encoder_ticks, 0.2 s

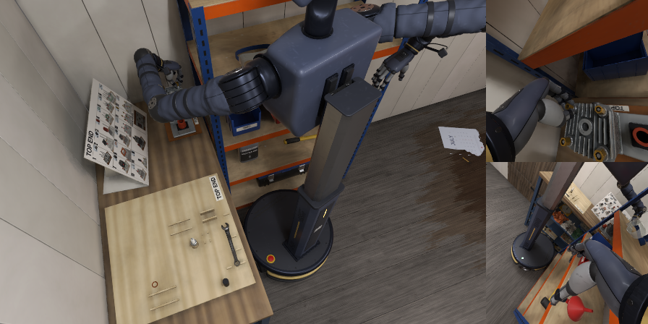R joints 72 143 -118 115 124 -70 -132, 18 -466 242, 0 0 -100, 13 99 0, 96, tips 15 -12 123, 21 106 124, 4 106 125, -13 107 122, -28 104 102. L joints 52 31 -48 58 86 -71 -65, 624 209 189, 0 0 -100, -27 96 0, 3, tips 16 -37 123, 24 -56 125, 6 -53 124, -11 -43 56, -22 -42 50. Torso joints 930. Base. Camera -430 560 1135, 47 -30 -83, -59 -81 -4
2866,3675,711,3362,3455,1253,548,96,15,-12,123,21,106,124,4,106,125,-13,107,122,-28,104,102,2641,2400,1507,2713,3022,1243,1308,3,16,-37,123,24,-56,125,6,-53,124,-11,-43,56,-22,-42,50,930,0,0,2048

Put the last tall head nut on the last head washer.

2866,3675,711,3362,3455,1252,549,96,15,-12,123,21,106,124,4,106,125,-13,107,122,-28,104,102,2726,2311,1483,2503,3061,1093,1017,0,17,-51,118,22,-46,122,6,-47,121,-10,-43,56,-21,-41,51,930,0,0,2048
